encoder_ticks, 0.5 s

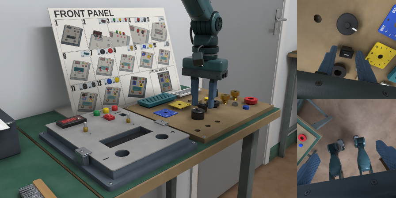R joints 113 26 -91 100 -68 95 -105, 412 -63 270, 0 0 -100, 0 -100 0, 110. L joints -49 125 17 119 95 -48 3, 366 328 27, 0 0 -100, 70 72 0, 37. Torso joints 367. Base. Camera -338 581 269, 94 -14 -30, -15 -99 -1
3335,2340,1011,3180,1275,3131,850,110,1489,3470,2247,3400,3125,1504,2084,37,367,0,0,2048

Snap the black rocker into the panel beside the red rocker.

3335,2340,1011,3180,1275,3131,850,110,1489,3470,2247,3400,3125,1504,2084,0,367,0,0,2048
